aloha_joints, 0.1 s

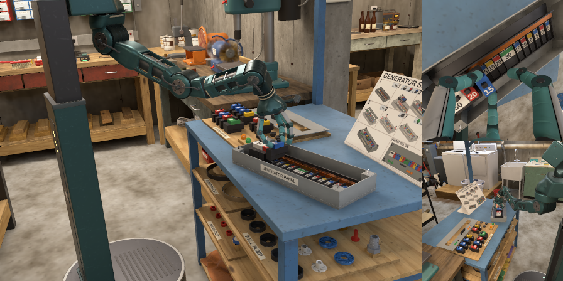R joints 56 58 50 31 -94 85, 460 -509 102, 4 -34 -94, -79 -59 18, 51, tips 0 -31 153, 34 20 153, -27 16 152. Torso joints 602. Base. Camera -310 -1545 576, 42 84 -34, 88 -47 -6
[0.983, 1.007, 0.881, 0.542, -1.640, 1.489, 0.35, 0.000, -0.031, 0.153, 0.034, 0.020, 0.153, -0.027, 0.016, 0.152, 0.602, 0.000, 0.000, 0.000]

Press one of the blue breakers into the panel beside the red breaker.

[0.982, 0.995, 0.904, 0.550, -1.649, 1.493, 0.25, 0.000, -0.022, 0.150, 0.035, 0.020, 0.153, -0.017, 0.010, 0.148, 0.602, 0.000, 0.000, 0.000]
